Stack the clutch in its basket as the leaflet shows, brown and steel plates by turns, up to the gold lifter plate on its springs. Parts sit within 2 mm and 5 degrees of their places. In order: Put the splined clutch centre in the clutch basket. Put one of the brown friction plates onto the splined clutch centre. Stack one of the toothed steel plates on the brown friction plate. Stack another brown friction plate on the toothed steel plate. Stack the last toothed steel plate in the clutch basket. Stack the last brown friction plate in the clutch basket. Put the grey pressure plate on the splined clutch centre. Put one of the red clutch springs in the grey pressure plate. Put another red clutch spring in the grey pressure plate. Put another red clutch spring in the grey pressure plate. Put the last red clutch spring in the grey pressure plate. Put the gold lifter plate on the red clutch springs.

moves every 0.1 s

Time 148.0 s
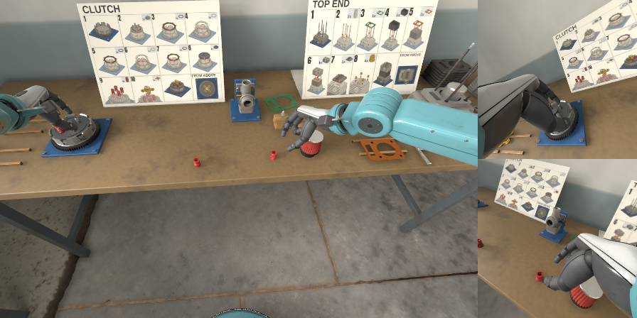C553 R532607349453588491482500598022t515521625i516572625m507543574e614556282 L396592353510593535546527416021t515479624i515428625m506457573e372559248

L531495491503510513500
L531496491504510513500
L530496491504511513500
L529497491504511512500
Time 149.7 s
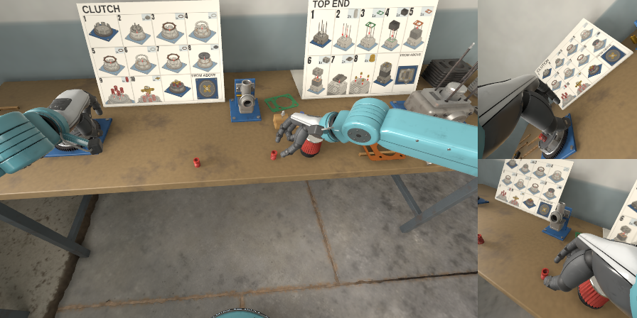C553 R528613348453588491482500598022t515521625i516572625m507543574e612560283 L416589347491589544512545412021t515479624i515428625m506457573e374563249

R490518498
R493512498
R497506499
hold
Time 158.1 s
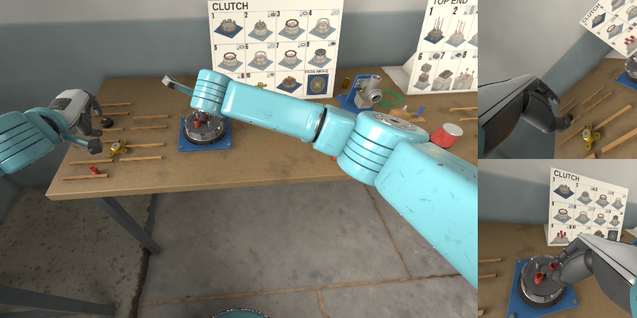C553 R477600368458588523547500588003t516535624i516561625m507545563e552562303 L416589347491589545512545412021t515479624i515428625m506457573e374563249

hold
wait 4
R501501500
R503502499
R504504499500500499500
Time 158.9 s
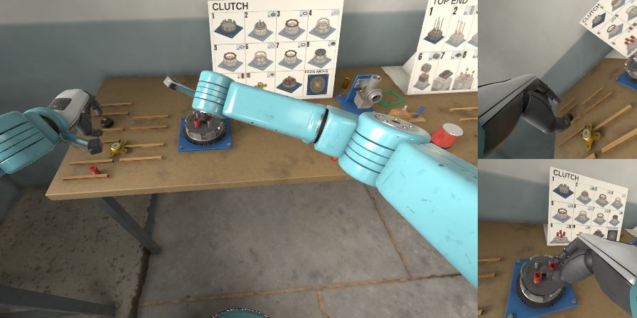C553 R478601367458588523547500588003t516535624i516561625m507545563e553562303 L416589347491589545512545412021t515479624i515428625m506457573e374563249

R503504499
R502505499
R501506500
R501506500
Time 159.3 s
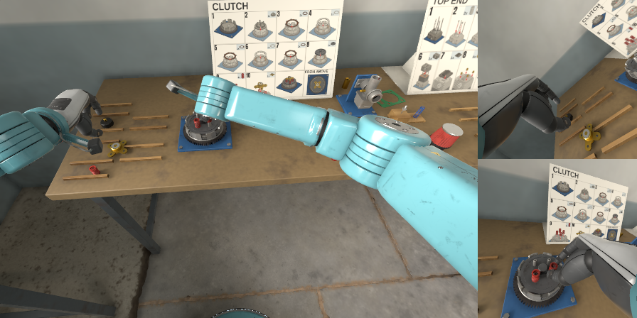C553 R479603367459588523547500588003t516535624i516561625m507545563e553563303 L416589347491589545512545412021t515479624i515428625m506457573e374563249

R500506500
R500506500
R500505500
R500505500
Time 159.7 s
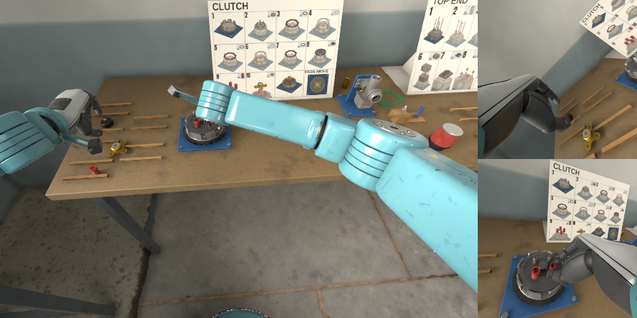C553 R479605367459588523547500588003t516535624i516561625m507545563e553565302 L416589347491589545512545412021t515479624i515428625m506457573e374563249

R500506500
R500506500
R500506500
R500505500
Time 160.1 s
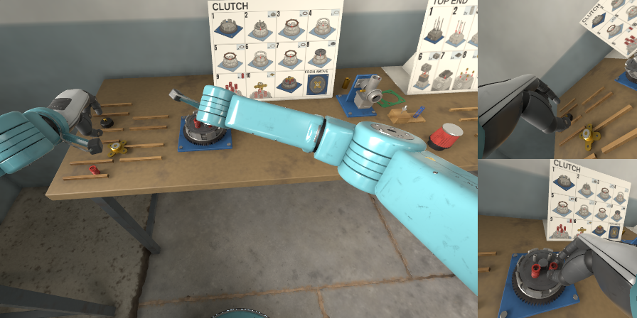C553 R479608367459588523547500588003t516535624i516561625m507545563e553566302 L416589347491589545512545412021t515479624i515428625m506457573e374563249

hold
hold
hold
hold
hold
Rt500510497
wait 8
R500501500t499505499i500496499
R500500500t500499500i500501500
R500499500
R500499500t500498500i500502500
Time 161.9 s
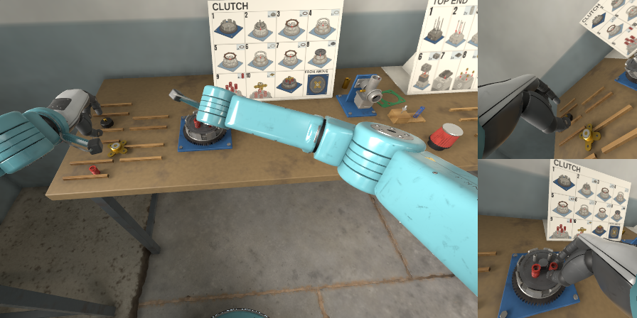C553 R479608367459588523547500588005t516534625i516563625m507545563e553566302 L416589347491589545512545412021t515479624i515428625m506457573e374563249

R500498500t500498500i500502500
R500496499t500497500i500503500
R502491498t500489500i500509500m500499504
R507485497m500499507
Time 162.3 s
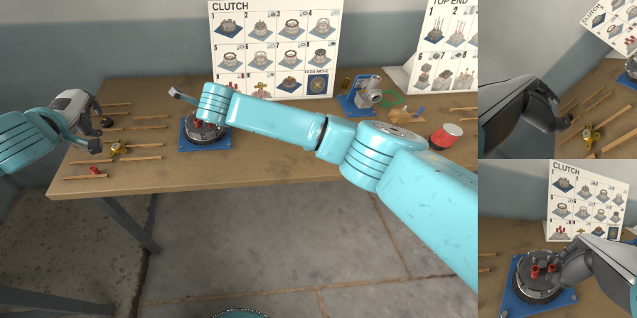C553 R479605367459588523547500588014t516527625i516569625m507544565e554565302 L416589347491589545512545412021t515479624i515428625m506457573e374563249

R517483495t499492500i499505500m500498507
R529483492500501500500t499496500m499500506e531495503
R540485489500502500500m499500505e541495500
R546486487e547496497
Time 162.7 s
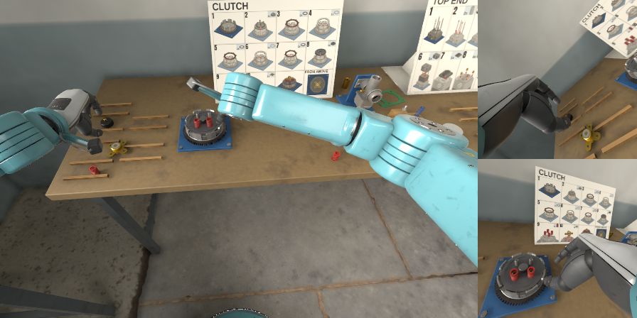C553 R490599364459588524549499587021t515522625i515572625m506543572e566564303 L416589347491589545512545412021t515479624i515428625m506457573e374563249

R550487486499501500500e549497493
R551488486499502500500e549497489
R551490485e548496486
R551494485500502499500e547495482
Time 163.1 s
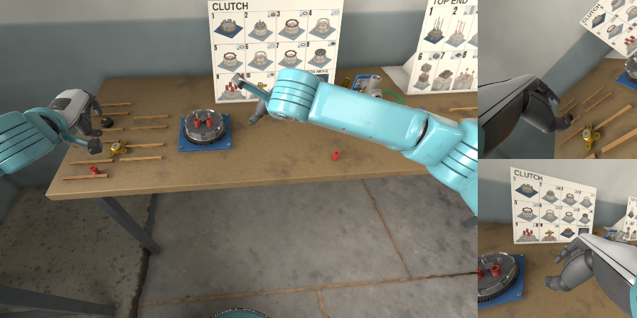C553 R511593358459588525551500586021t515521625i515572625m506543574e586562299 L416589347491589545512545412021t515479624i515428625m506457573e374563249

R552498485e547495478
R552500486499502500500
R552505485
R551508486499501500500
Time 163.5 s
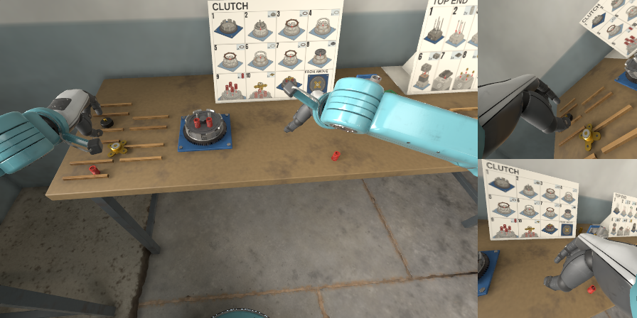C553 R536594351460588525553500585021t515521625i515572625m506543574e606560288 L416589347491589545512545412021t515479624i515428625m506457573e374563249

R550513486500502500500
R549515486500502500500e536489463
R549518486e533486462
R548518486499502500500e529485462
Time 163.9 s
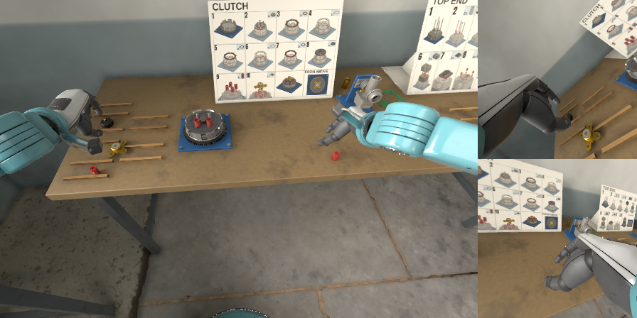C553 R554599346460588526554500584021t515521625i515572625m506543574e621557272 L416589347491589545512545412021t515479624i515428625m506457573e374563249

R545518487
R540516489
R530512491500501499500
R519507494
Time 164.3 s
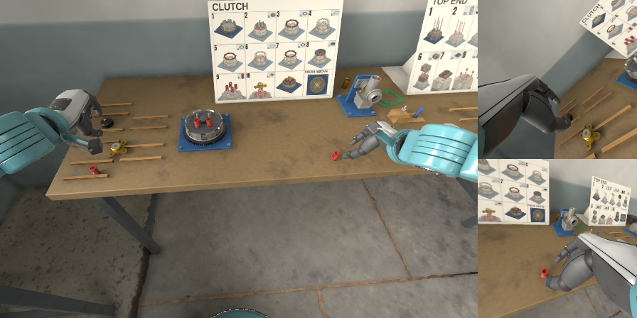C553 R571606341461588526556500583021t515521625i515572625m506543574e629551260 L416589347491589545512545412021t515479624i515428625m506457573e374563249

R510504497
R505503499
R502501500
hold
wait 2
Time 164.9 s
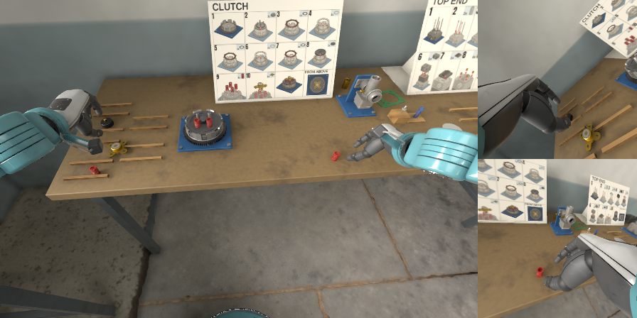C553 R574607340462588527556500583021t515521625i515572625m506543574e630550258 L416589347491589545512545412021t515479624i515428625m506457573e374563249

hold
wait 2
R496509507500500501500
R492518513
R490523513
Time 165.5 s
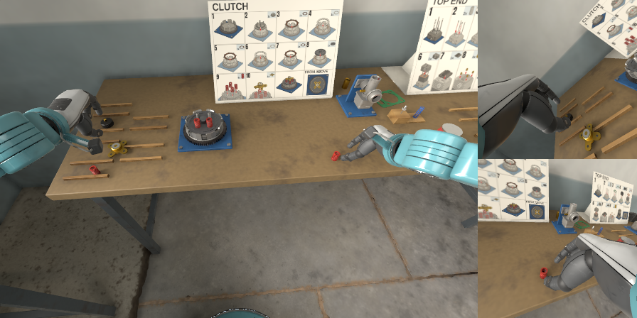C553 R571612344461588526556500583021t515521625i515572625m506543574e629553260 L416589347491589545512545412021t515479624i515428625m506457573e374563249

R491522510
R492518506
R494512504
R497506502
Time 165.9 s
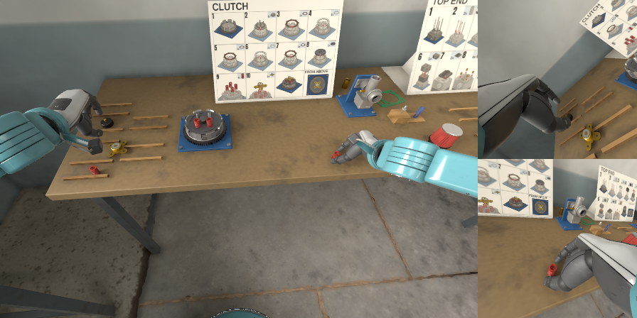C553 R569619346461588526556500583021t515521625i515572625m506543574e625559264 L416589347491589545512545412021t515479624i515428625m506457573e374563249

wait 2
R500500500
Rt500504500i500498500
Rt500506500i500496500
hold
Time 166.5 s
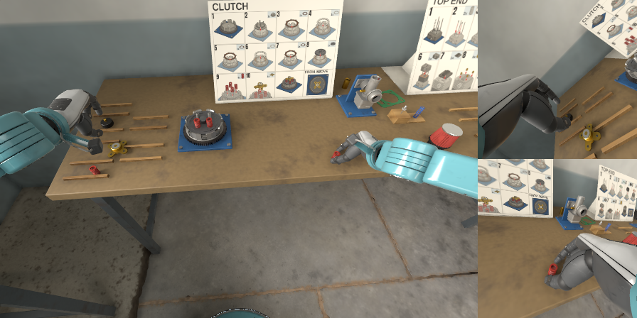C553 R568619346461588526556500583018t515524625i515571625m506543574e625559264 L416589347491589545512545412021t515479624i515428625m506457573e374563249

Rt500505500i500496500
Rt500505500i500496500
Rt500505500i500496500
Rt500505500i500496500
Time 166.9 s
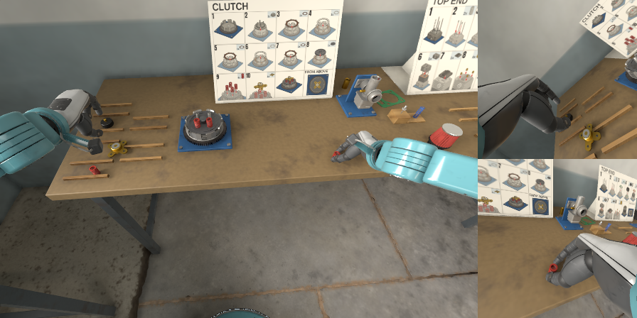C553 R568619346461588526556500583009t515531625i515566625m506543574e625559264 L416589347491589545512545412021t515479624i515428625m506457573e374563249

Rt500505500i500495500
Rt500505500i500495500
Rt500505500i500495500
Rt500502499i500498499
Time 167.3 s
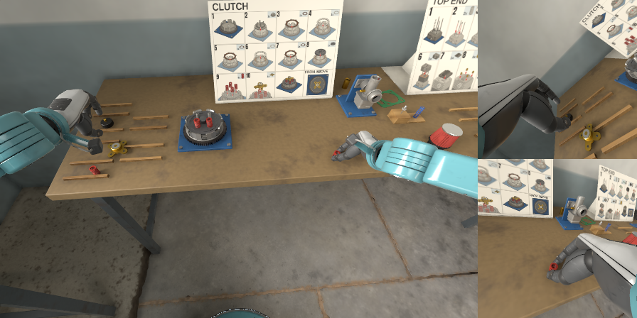C553 R568619346461588527556500583004t516534625i515563626m506543574e625559264 L416589347491589545512545412021t515479624i515428625m506457573e374563249

Rt500506498i501494498m500500499
Rt500510496i501491497m500500497
Ri501490497
Rt501511497m500500497
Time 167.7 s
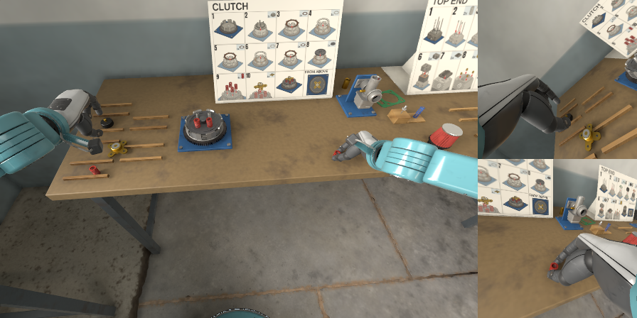C553 R569619346461588527556500583002t515535624i515562625m506543572e625559264 L416589347491589545512545412021t515479624i515428625m506457573e374563249

Rt501510497m500500497
Rm500500497
Rm500500497
hold
R500499500i502490497m500500497
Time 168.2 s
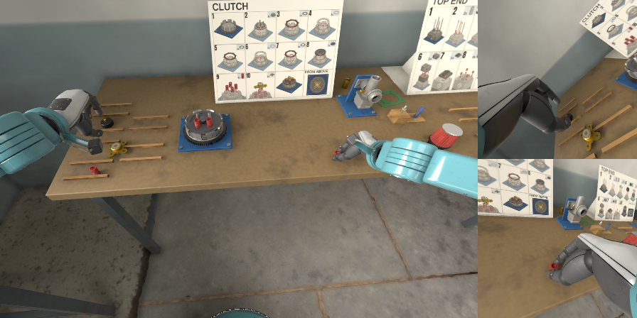C553 R568619346461588526556500583002t515536624i515562625m506544568e625559264 L416589347491589545512545412021t515479624i515428625m506457573e374563249

R500491500
R499481501
R493472502m500500497
R484468505e497492512
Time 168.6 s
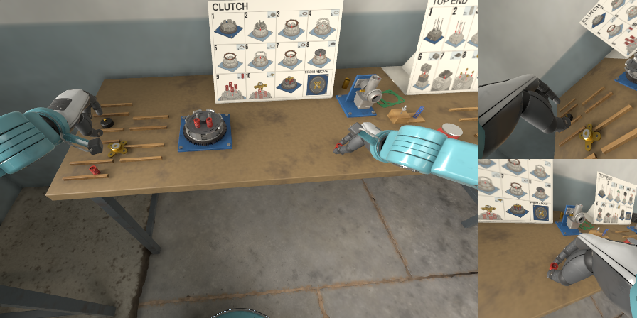C553 R567610347461588527556500583002t515536624i516562625m506544565e626557265 L416589347491589545512545412021t515479624i515428625m506457573e374563249

R471470509500499500500
R460473513m500501499
R454474514500499500500
R453475514500498500500
